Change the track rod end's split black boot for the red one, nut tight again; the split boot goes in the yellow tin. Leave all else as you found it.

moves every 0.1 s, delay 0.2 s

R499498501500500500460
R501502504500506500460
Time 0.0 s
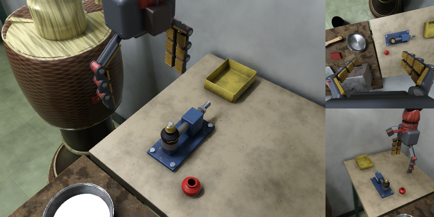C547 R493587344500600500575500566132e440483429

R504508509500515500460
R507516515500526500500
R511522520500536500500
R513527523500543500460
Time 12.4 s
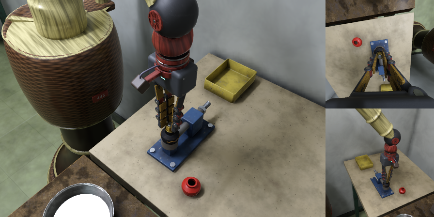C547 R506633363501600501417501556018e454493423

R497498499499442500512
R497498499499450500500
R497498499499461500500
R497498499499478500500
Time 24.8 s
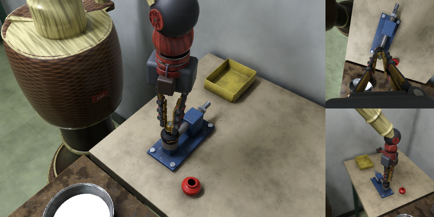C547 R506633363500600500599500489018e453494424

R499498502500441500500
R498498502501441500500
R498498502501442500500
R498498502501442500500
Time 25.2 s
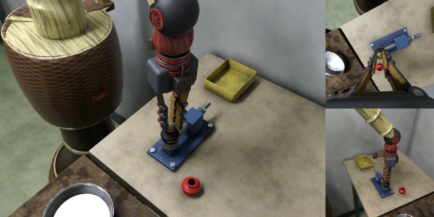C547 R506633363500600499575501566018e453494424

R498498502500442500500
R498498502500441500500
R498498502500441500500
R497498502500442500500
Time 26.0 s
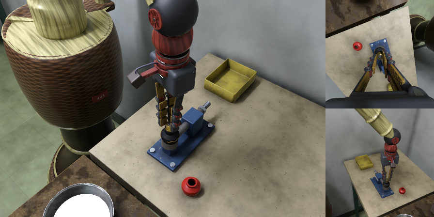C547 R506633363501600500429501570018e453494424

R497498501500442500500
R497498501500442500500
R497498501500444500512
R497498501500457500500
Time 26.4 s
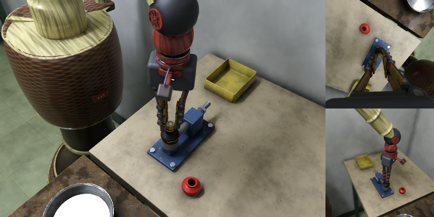C547 R506633363500600500400500495018e453494424

R497498500500472500500
R497498500500486500500
hold
hold
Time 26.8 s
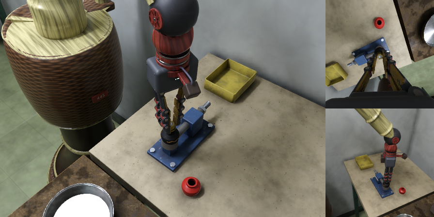C547 R506632363500600500413500452026e453494424

hold
hold
hold
hold
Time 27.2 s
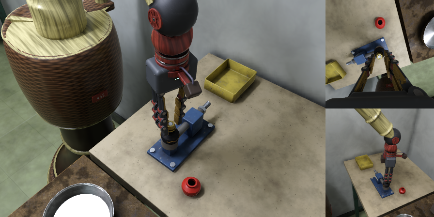C547 R506632363500600500413500451030e453494424

R499499501500523500500
R499499501500546500500
R499499500500557500500
R498498500500558500500
R498498500500558500500
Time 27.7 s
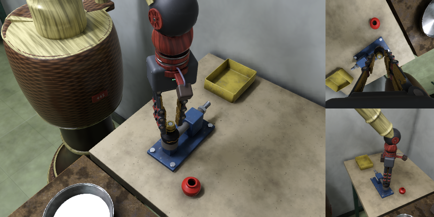C547 R506633363500600500401500490030e453494424

R498498500500558500500
R499499500500558500500
R499499500500559500500
R499499501500559500500
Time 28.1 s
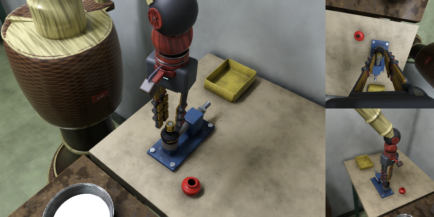C547 R506632363500600500425500566030e453494424

R499498501500558500500
R498498500500558500500
R498498500500558500500
R498499500500558500500
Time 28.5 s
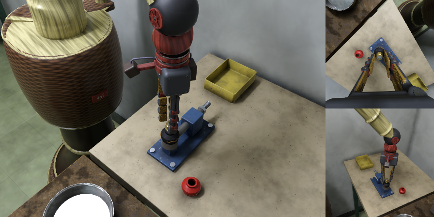C547 R506632363500600499498501600030e453494424

R499499500500558500500
R499498500500558500500
R499498501500558500500
R498498501500558500500
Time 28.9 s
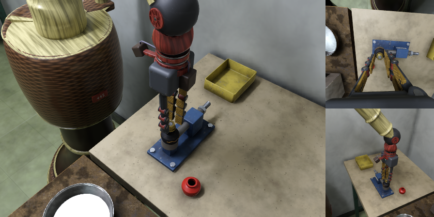C547 R506633363500600499572501570030e453494424

R498498500500558500500
R499498500500558500500
R499499500500558500500
R499499500500559500500
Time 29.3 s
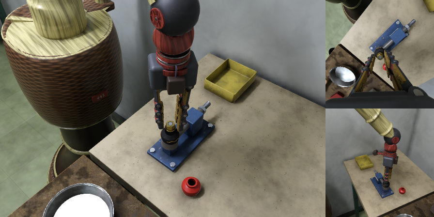C547 R506632363499600500600501495030e453494424

R499498500500559500500
R499498500499558500500
R498498500499558500500
R498499501500558500500
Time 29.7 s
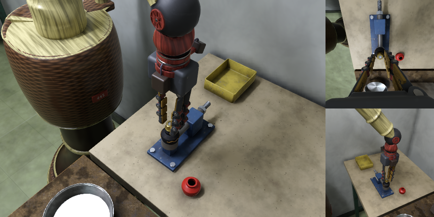C547 R506632363499600501564501423030e453494424

R499498500500558499500
R499499500500558500500
R499498500500556500478
R498499501500543500500
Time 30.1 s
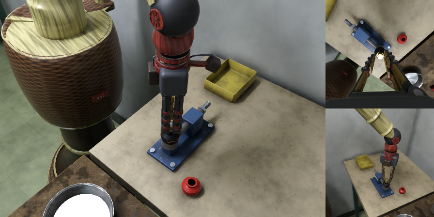C547 R506632363500600500487500401030e453494424

R498498500499528500500
R498498500500513500500
R499498500500505500500
hold
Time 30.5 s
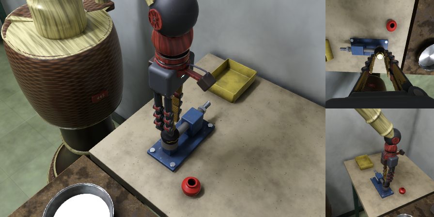C547 R506632363500600500437500422030e453494424

hold
hold
hold
R499499501500477500500
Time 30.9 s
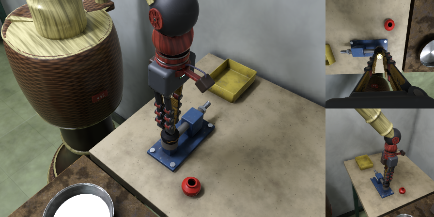C547 R506632363500600500436500423019e453494424

R499499501500454500500
R499499501500442500500
R499499501500441500500
R499499501500442500500
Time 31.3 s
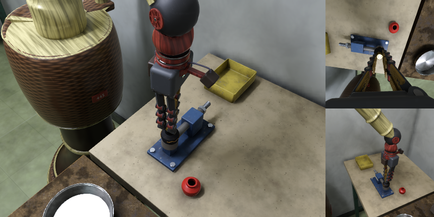C547 R506632363500600500472500404018e453494424

R499499501500442500500
R499499501501442500500
R498499501501441500500
R498499502501441499500
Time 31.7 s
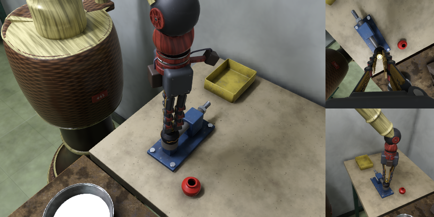C547 R506632363499600500551500414018e453494424

R498499502501442500500
R498499502500442500500
R498499502500442500500
R498499502501442500500
